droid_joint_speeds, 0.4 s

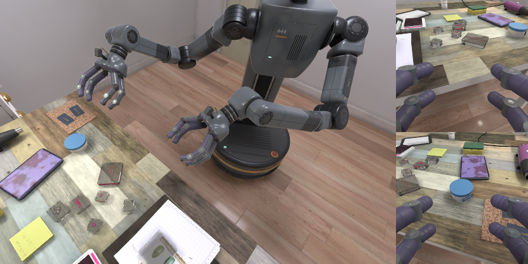R joints -23 37 65 109 -115 68 -108, 508 -699 108, 84 -22 -50, -26 -97 0, 80, tips 22 -49 176, 22 49 176, -22 49 176, -22 -49 176. L joints 49 0 -54 88 -149 50 -79, 636 -361 63, 55 -73 -41, -80 -60 0, 78, tips 22 49 176, 22 -49 176, -22 -49 176, -22 49 176. Torso joints 398. Camera 1015 -267 609, -64 -7 -77, -15 99 4

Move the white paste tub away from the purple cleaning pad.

[0.03, 0.12, -0.07, -0.10, -0.02, 0.03, 0.06, 0.47, 0.000, 0.000, 0.000, 0.000, 0.000, 0.000, 0.000, 0.000, 0.000, 0.000, 0.000, 0.000, 0.00, 0.00, 0.00, -0.01, 0.00, 0.00, 0.00, 0.48, 0.000, 0.000, 0.000, 0.000, 0.000, 0.000, 0.000, 0.000, 0.000, 0.000, 0.000, 0.000, 0.000]
